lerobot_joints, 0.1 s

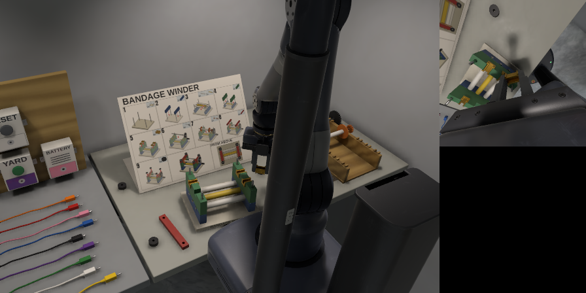R joints 16 17 127 0 36 25, 301 -70 142, 0 -1 -100, -65 -76 0, 27. Torso joints 582. Base. Camera -409 462 851, 71 -39 -59, -46 -89 4
{"j1.pos": 15.9, "j2.pos": 16.6, "j3.pos": 127.1, "j4.pos": -0.5, "j5.pos": 36.1, "j6.pos": 24.7, "grip.pos": 24, "t1.pos": 581.5, "forward.pos": 0.0, "left.pos": 0.0, "turn_left.pos": 0.0}

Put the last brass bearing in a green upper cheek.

{"j1.pos": 4.6, "j2.pos": 13.2, "j3.pos": 126.2, "j4.pos": 0.3, "j5.pos": 40.5, "j6.pos": 26.0, "grip.pos": 0, "t1.pos": 581.5, "forward.pos": -0.1, "left.pos": -0.1, "turn_left.pos": 0.0}
